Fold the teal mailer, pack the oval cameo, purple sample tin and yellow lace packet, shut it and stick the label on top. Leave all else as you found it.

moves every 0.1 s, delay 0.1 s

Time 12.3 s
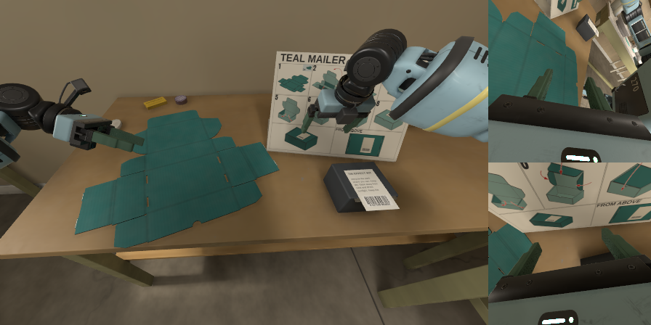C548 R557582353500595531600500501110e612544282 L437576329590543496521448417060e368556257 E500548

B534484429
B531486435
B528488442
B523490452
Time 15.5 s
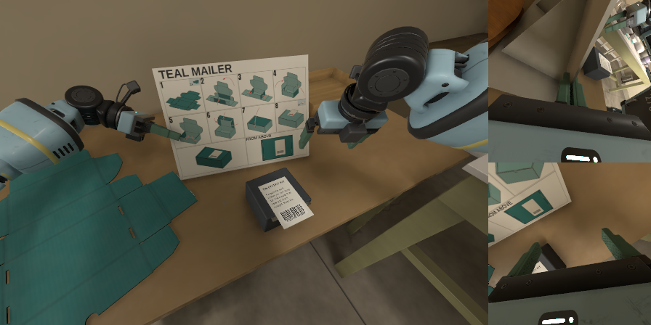C548 R550577331500595531600500501110e616544279 L456584346590543499523449417003e384562273 E500548

R500501499 L517500489499496501500e491496493
L517500489499497500500
R500500500 L516500489499498500500
L516500489499498501500
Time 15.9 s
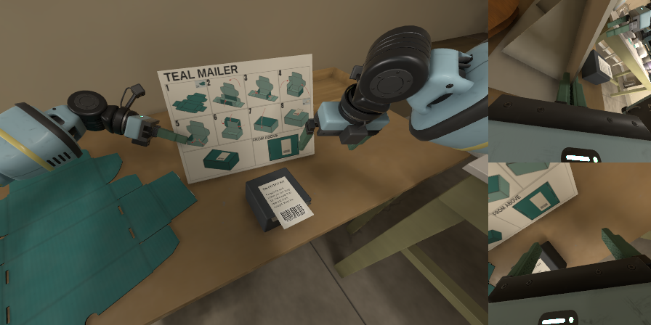C548 R550577330500595531600500501110e617543278 L463584342590542504528449419003e380561270 E500548

L517500489499498501500
L517501489499498500500
L517500489499498500500
L518500489500498500500
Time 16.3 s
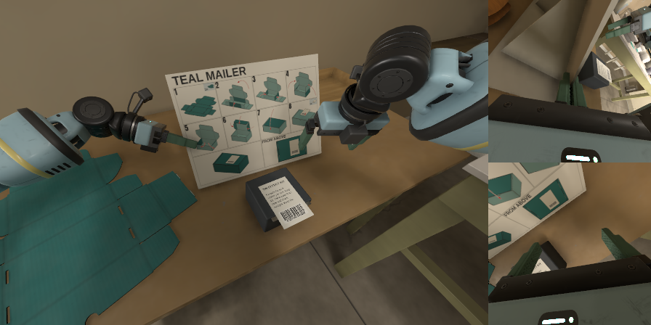C548 R550577330500595531600500501110e616543278 L470584337590543509532449420003e378561268 E500548

L517500489499498500500
L517500490499498500500
L517500490500498499500e500496501
L516500490500498499500
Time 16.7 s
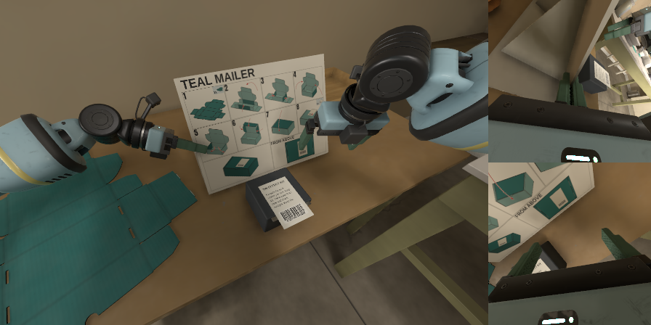C548 R550577330500595531600500501110e616543278 L477584333589544513536449422003e378560268 E500548

L510500493
L504500497
hold
hold
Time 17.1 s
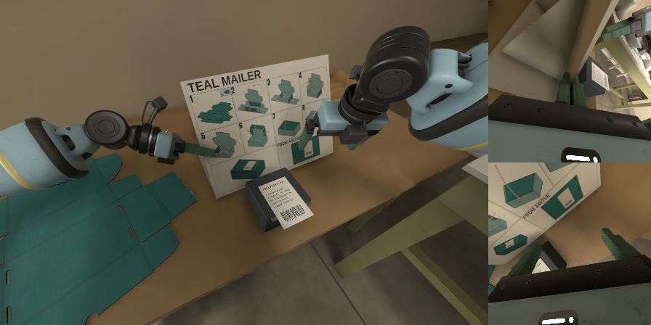C548 R550577330500595531600500501110e616543278 L481584331589543515538449422003e378559268 E500548

R503493507502498500478 L501500500499501499532
R506486513505496501460e505492496 L498499500
R508483516506495501466 L486493498
R507484516505495501460 L473487496
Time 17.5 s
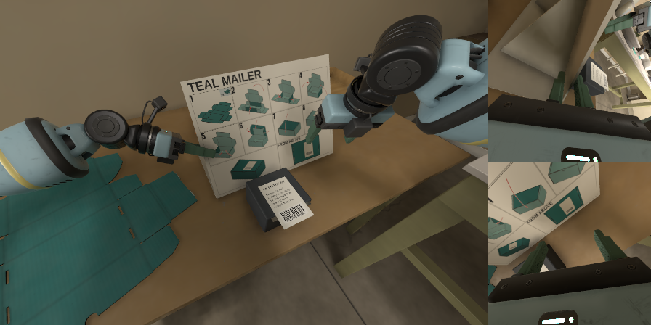C548 R551573333498594535600500505078e617542278 L480584330589543514537449423026e378559268 E500548

R506483516506495501473 L467484495
R507484515506495500465 L468486496500499501494
R508484515506495500500 L477495504498490507500
R507484516505495501470 L487505512495481512489e492475495
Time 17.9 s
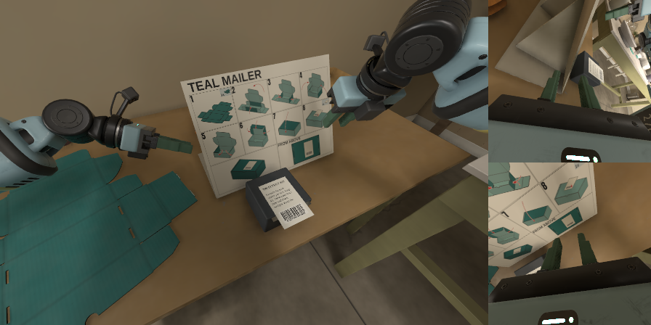C548 R554566340494590542599500513023e619540276 L467578329588545516540449424029e371557261 E500548

R507484516505495501500 L491509515493476514500
R507485514505495501500 L490510515493475515494
R504490508504497500500 L488510514494476516500
R501497503 L488509514494476515482
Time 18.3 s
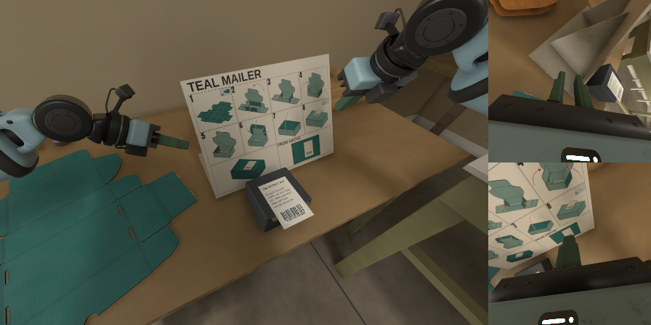C548 R557559347490587548598501520000e620538275 L462582335567564538573455448018e370546260 E500548

L488508514494475515500
L487508514494474515500
L488508513494475515500
R500500500 L488508512493475515500
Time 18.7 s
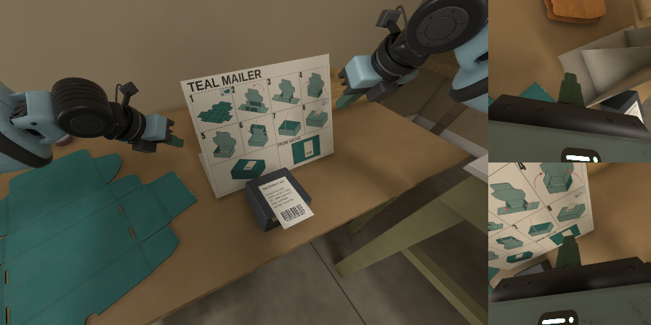C548 R557559347490587549598500520000e620538275 L456586341529582550596474487000e377539270 E500548

L487507511493475515500
L488506509494477514500e528488523
L493503505497486508500e517491513
L498501501499495503500
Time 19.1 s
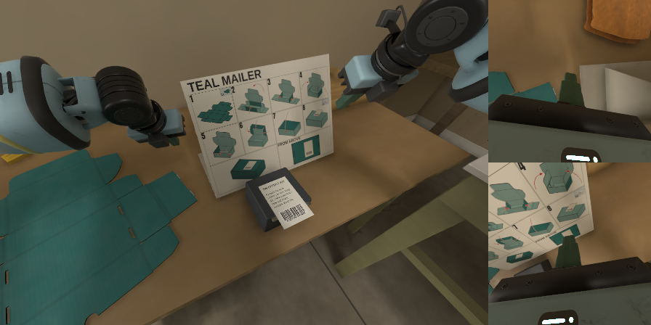C548 R557559347490587549598500520000e620538275 L452588345499588547598492518000e386536278 E500548

L499501500
hold
B499501501
B495503507
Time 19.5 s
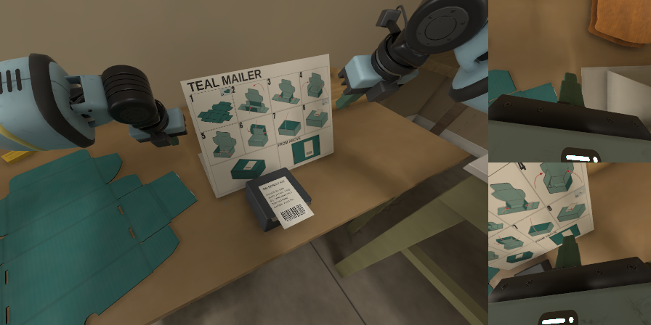C548 R557559347490587549598500520000e620538275 L451588345497588547598493520000e388534279 E500548

B489509519
B480515533
B472521545
B466526555
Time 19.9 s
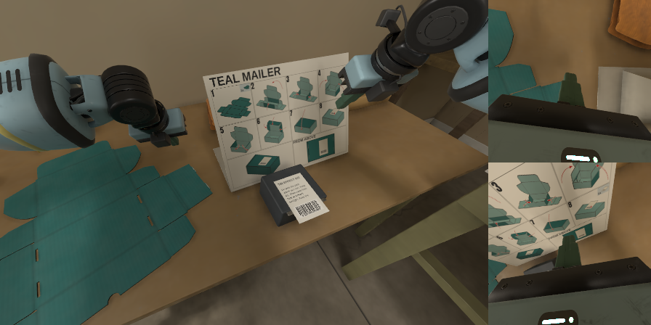C549 R557559347490587549598500520000e620538275 L451589345497588547598493520000e387534278 E500548

B461529563
B457530568
B456531570
B457531569
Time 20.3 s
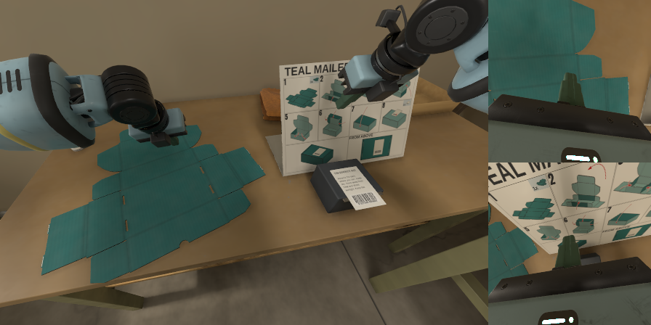C548 R557559347490587549598500520000e624538274 L451589345497588547598493520000e392535284 E500548

B460529565
B464526559
B470522550
B476518539
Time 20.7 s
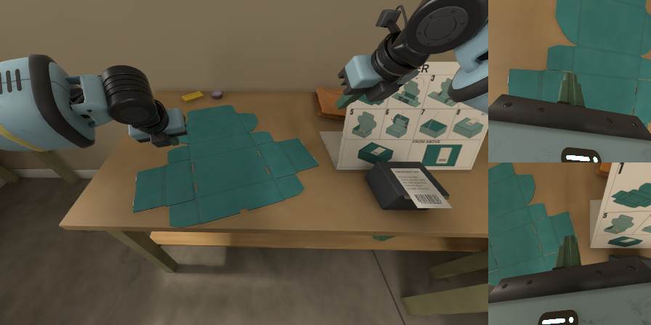C548 R557559347490587549598500520000e620538276 L452588345497588547598492519000e388535279 E500548

B484512526
B493506513
hold
hold
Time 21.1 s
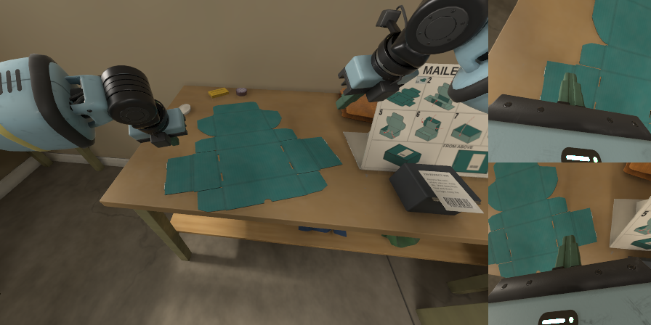C548 R557559347490587549598500520000e620538276 L452588345497588547598492519000e388535279 E500548

hold
hold
hold
hold
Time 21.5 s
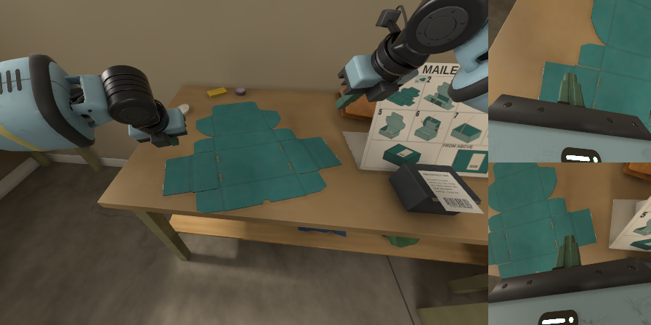C548 R557559347490587549598500520000e620538275 L451588345497588547598493520000e388535279 E500548

R499515517 L498503513490500500500
R498529532 L497505524480499500500
R498533536 L498506527477499500500
R499528532500499500500 L498504524480500499500
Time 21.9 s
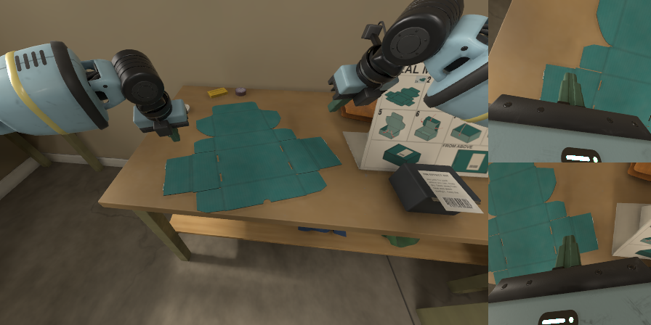C548 R557567356490587549598500520000e617541278 L450590352497596529598497522000e393535283 E500548

R499526529 L498502519484500499500
R498530533 L498501510491500500500
R498535539e477511514 L499501503497500500500
R498536540501499500500 L499500501
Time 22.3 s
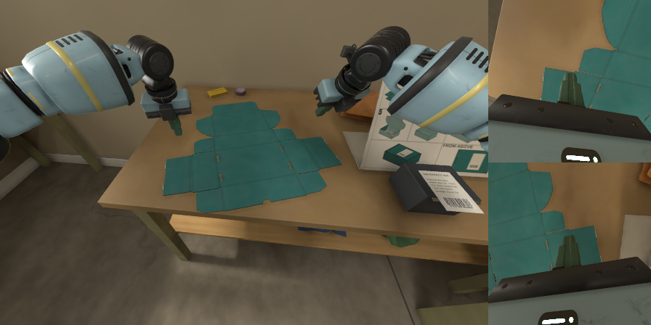C548 R556580370489587548598500521000e610547283 L449591358498599510598500521000e406536290 E500548

R498531536
R499519521
R500506507
hold
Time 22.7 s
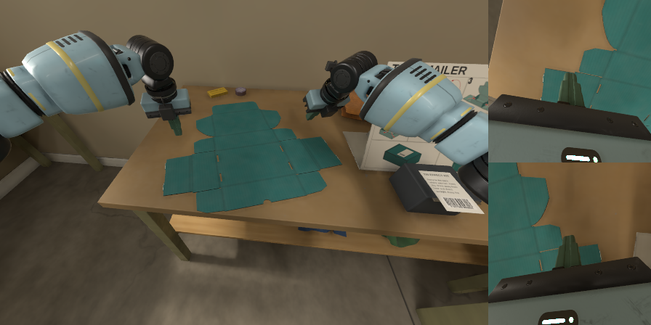C548 R555591382489587548598500522000e599551288 L450591358498599510598500522000e407536290 E500548

R500499500
hold
hold
R500499501
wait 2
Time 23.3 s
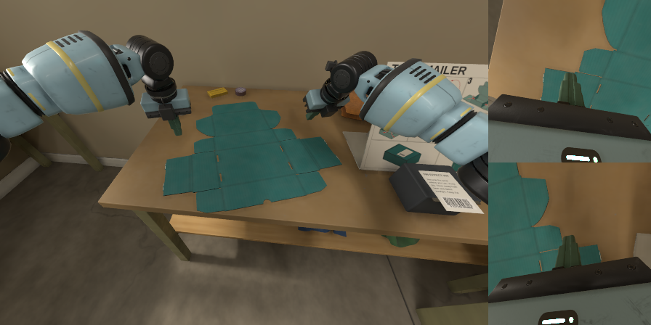C548 R555590382489587549598500522000e599551289 L449591358498599510598500522000e406536290 E500548

R500502500 L500503500
R500515500 L500518500
R500531500500500499500 L501534501e501514501
R500539500 L501542502e503517502
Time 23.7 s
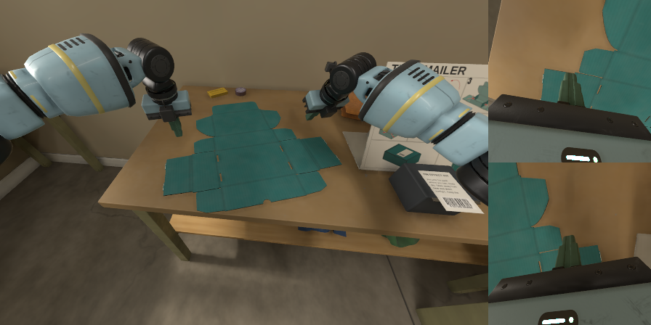C548 R555593383489586549598500522000e599552289 L450594359498599510598500522000e406538290 E500548

R500535500 L501539502
R500525499500499500500 L500528500
R500514500 L500514500
R500509500 L499508500
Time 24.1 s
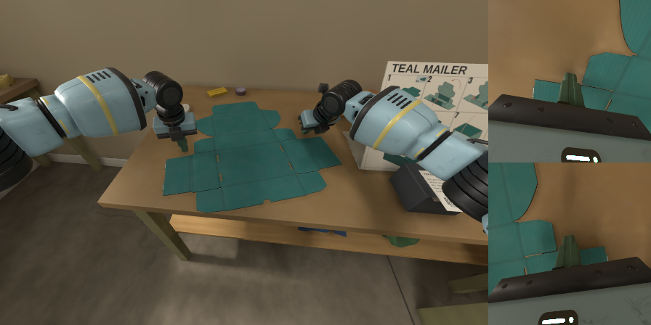C548 R555608382489587549597500523000e598559288 L450610359498599510598500522000e408545290 E500548

R500509499 L500509500
L500506500
hold
hold
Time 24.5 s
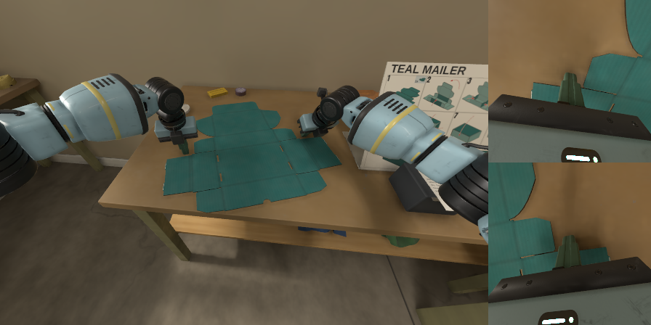C548 R555609383489586549597500523000e598560288 L450612359498599511598500522000e408546291 E500548

R501503493 L501503494
R503501486e515497493 L502502489
R504501478499501500500 L503501487499502500500
R504501473499503500500 L503501488499504500500
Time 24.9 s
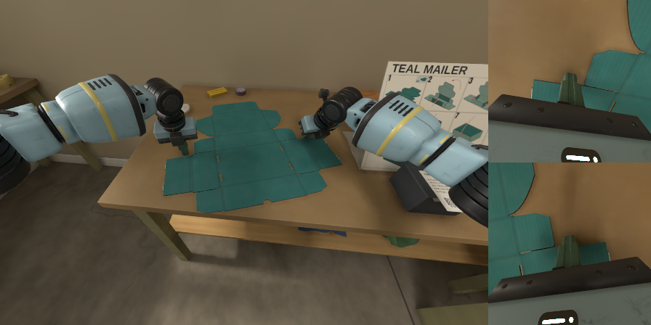C548 R556609379489586549597500523000e601560286 L450612356498599511598500521000e406546290 E500548

R504501472499505500500 L502501491500505500500
R504501474499505500500 L501501492500505500500
R504501474499505500500 L501501492499505500500
R504501474499505500500 L501501492499506500500
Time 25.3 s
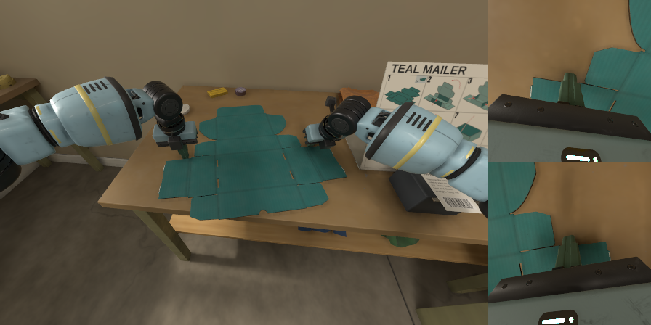C548 R558609366493586550599500515000e612561279 L451612353499599511599500513000e403546288 E500548

R504501473499505500500 L501501492499506500500
R503501474499505500500e513498490 L501501492500505500500
R503501474499505500500e513497490 L502501492500505500500
R503499476500505499500 L502500493499505500500
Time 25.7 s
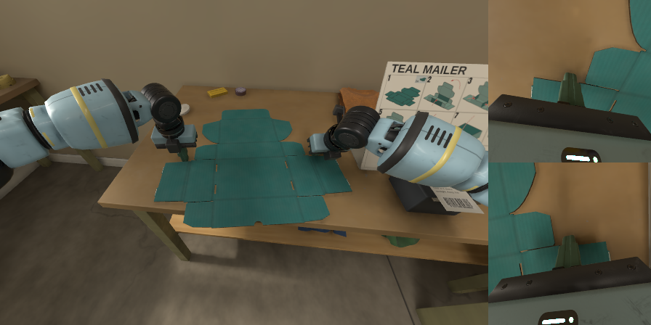C548 R559609356496586550600500508000e617561276 L452612350500599511600500506000e401546288 E500548

R502490487500503500500 L501491497e499492500
R499481495499501500512 L503482500499501500514
R491480481497500500500 L518480493495500500500
R482485461494500500519 L534484483491500500525
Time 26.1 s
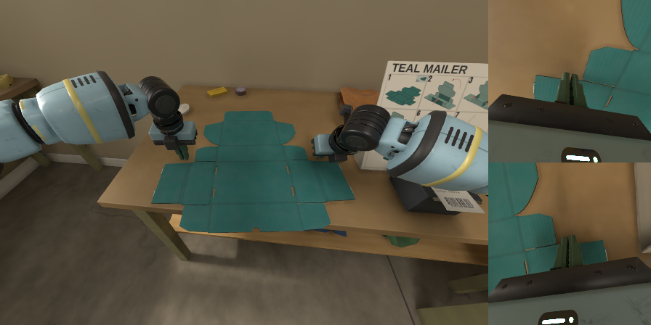C548 R559604349498587550600500504009e620559273 L453607348500600509600500502011e400542287 E500548

R480489452493500500500e502492499 L542487478489500500500
R478490451494500500507 L543489478488500500519
R475492452495500500500 L544494480488500500500
R471496454496500500506 L545499482488500500522
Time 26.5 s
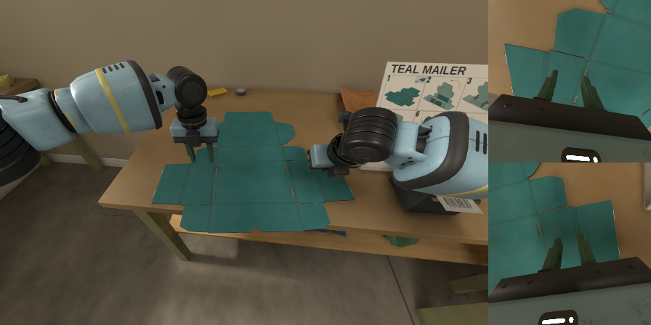C548 R550599329499591542600500504028e621556273 L471602339500600492600500502047e412541292 E500548

R467500456 L547501484488500499500e544503509
R465503458499500500506e479505517 L547503485488500499522
R464505459e474506519 L546503485489500500500
R464505459500500500506e468509520 L544506485489500500514
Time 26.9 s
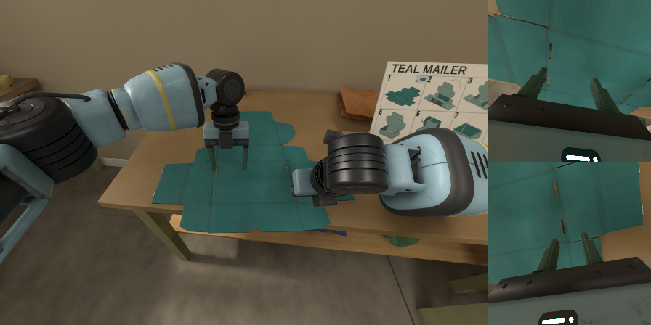C548 R536599310499592540600500504040e615558278 L492602332501597474600500503083e431543296 E500548

R464506460e463509521 L537512487488500500500
R464508462501500500500e460499523 L528519489488500500500
R466515468502500500500e458491522 L515517494493500499500
R467523474503500500500e456493519 L504513498
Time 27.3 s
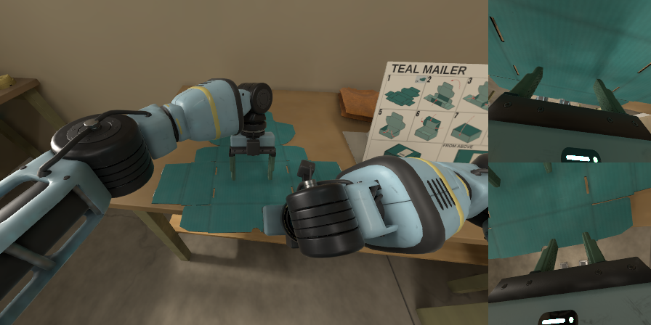C548 R519604291499591542600499504046e594559290 L507609327501591458600500502093e454550294 E500548

R469533482504500500500e458502514 L499511501
R472536490504500500500e463513507 L499510501
R483522503
R494503514501499501500 L500509501
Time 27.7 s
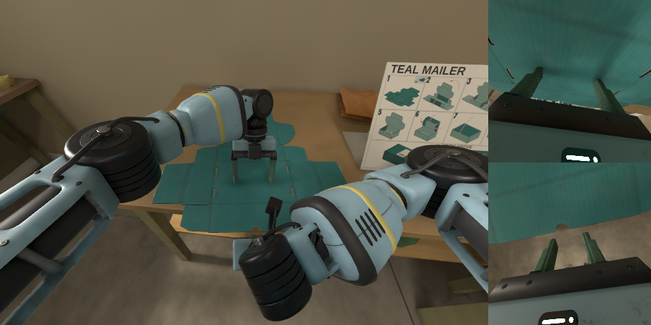C548 R509616286499588547600499504046e580562294 L507611328501591458600500502093e455551295 E500548

R500490514
R500484508
R500478507
R499474510500500500500e501483503
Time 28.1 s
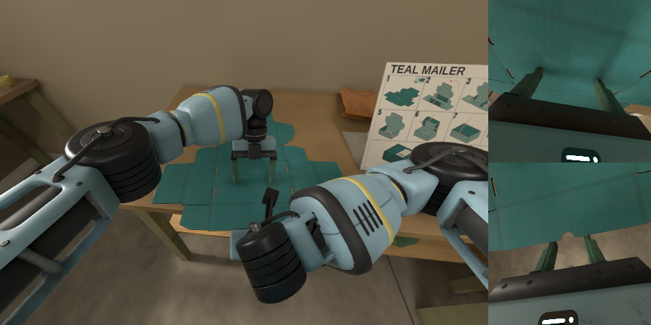C548 R508612291498588547600500504046e580560294 L507611328501591458600500502093e455551295 E500548

R499473515e503480503
R499475520e505481502
R499479525502500500500e506484501
R499483528503500500500e506487500
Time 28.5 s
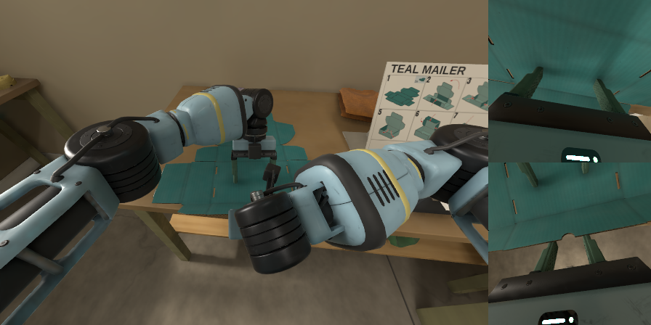C548 R508601296499588547600499504046e582552295 L507610328501591458600500502093e455551295 E500548

R499488531507499500500e506490500
R499494533510499500500e505494500
R500501534512500500500e502500499
R500507533513500501500e503503499
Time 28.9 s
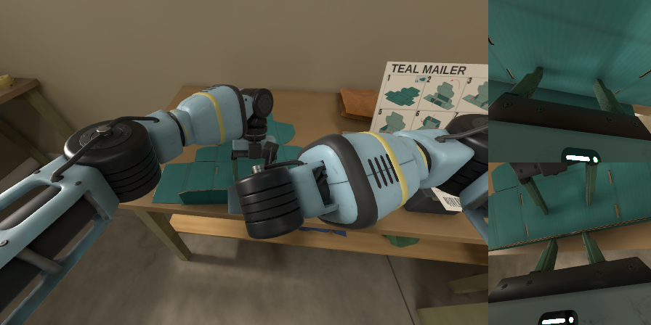C548 R507597310499581558600499504046e583549295 L507610328501591458600500502093e455551295 E500548

R500514529513499501500e502507499
R500516524512499500500e500510499
R500512515508500500500e499506500
R500504506e500502500
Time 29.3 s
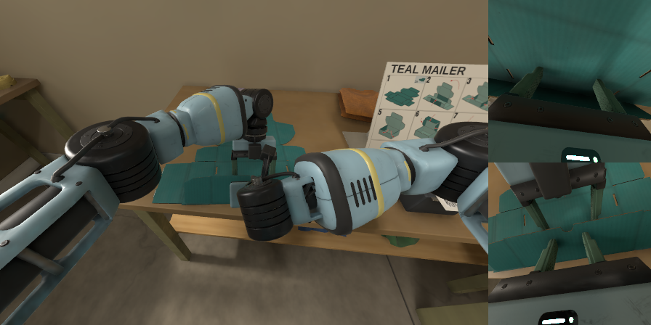C548 R507602319498571571600499504046e583551295 L507610328501591458600500503093e455551295 E500548

R500493502497500500500e503495500
R500483500494500500500e504490500 L500509500500500500500
R500477498494500501500e503486500
R501476495493500500500e502485500
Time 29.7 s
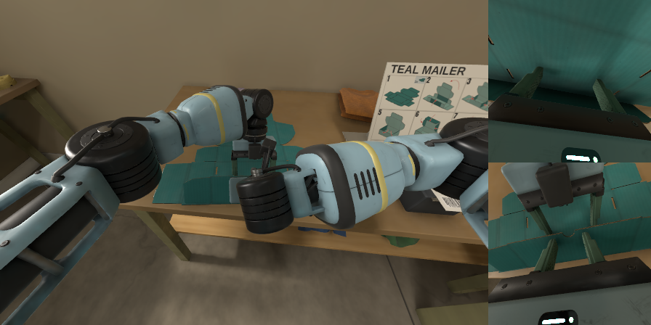C548 R507597319498574567600499504046e584550295 L507611328501591458600500503093e455551295 E500548

R501476493491500500500e502484500
R503478491490501501500 L499508500
R521483491489508505500 L499500500
R540487492489515509500 L498491501501500500488
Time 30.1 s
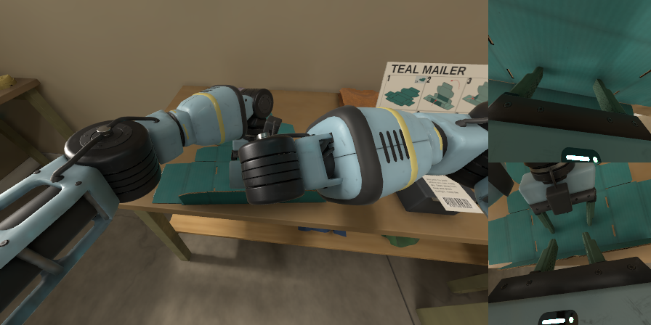C548 R511586314498583555600503499046e589543293 L507610327501591458600500503093e455551294 E500548

R546492491490519510500e545502483 L489480502506500500500
R542495489491520510500e539502482 L478473502511499500482
R541498487491522510500e539504479 L471473500514497500500
R545501484490526511504e542505474 L470474497515493500495
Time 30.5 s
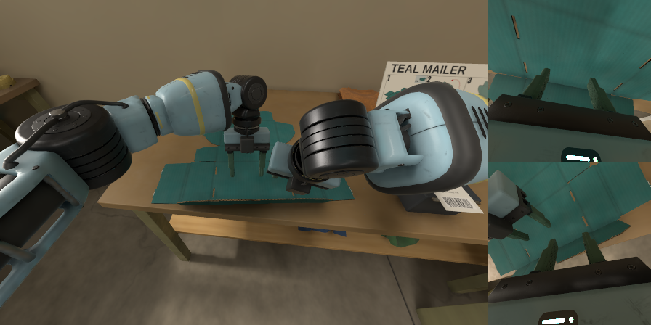C548 R528584311499590545595515472046e602544288 L500602328501595468600500504069e444546296 E500548

R547502483491529512500 L471478490516488500500
R546504482491530512500 L471484481515483500500
R534503486493523509500 L470488475514478500495
R515501493497511504500 L470490473515475499500
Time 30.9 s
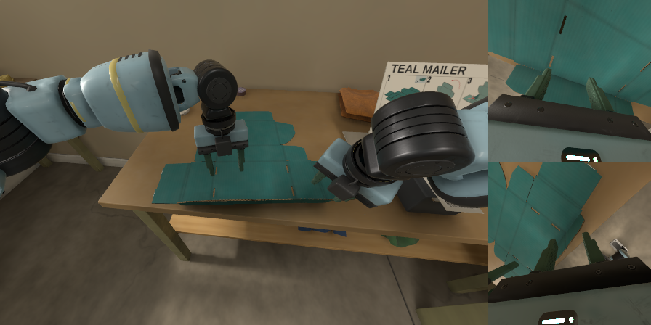C548 R548585303499595531569524431046e624547272 L486593321505600495596497529059e413535292 E500548

L469492471515473499496e454484480
R499501500 L468493469514472499500
L468492469515472499495
L468491469515473499500
